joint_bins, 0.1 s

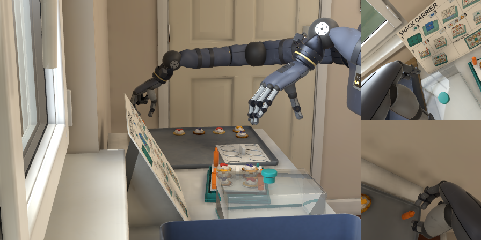R joints 77 47 -76 47 66 -53 25, 718 -495 869, 0 0 -100, 94 -34 0, 28, tips 15 25 125, 24 68 125, 6 68 125, -10 40 66, -21 39 59. L joints 94 69 -72 111 74 -82 42, 534 320 1052, 0 0 -100, -100 0 0, 96, tips 15 12 123, 21 -106 124, 4 -106 125, -13 -107 122, -28 -104 102. Torso joints 627. Base. Camera 1061 1617 1411, -21 -94 -26, -98 22 0

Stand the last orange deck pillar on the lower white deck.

127 125 129 122 129 130 125 75 128 128 128 128 128 128 128 128 128 128 128 128 128 128 128 128 128 128 128 128 128 128 255 128 128 128 128 128 128 128 128 128 128 128 128 128 128 128 128 128 128 128
